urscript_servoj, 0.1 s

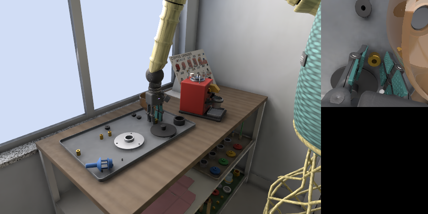R joints 112 2 -2 95 5 -17 17, 735 -260 809, 0 0 -100, -41 -91 0, 38. Torso joints 786. Base. Camera 301 628 1327, 38 -83 -42, -91 -42 1
servoj([1.9477, 0.0291, -0.0435, 1.6633, 0.0919, -0.2885, 0.2913])
rq_move(168)
set_torso([0.786])
set_base([0.000, 0.000, 0.0000])

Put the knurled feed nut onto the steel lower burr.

servoj([1.9443, 0.0304, -0.0434, 1.6631, 0.0916, -0.2844, 0.2903])
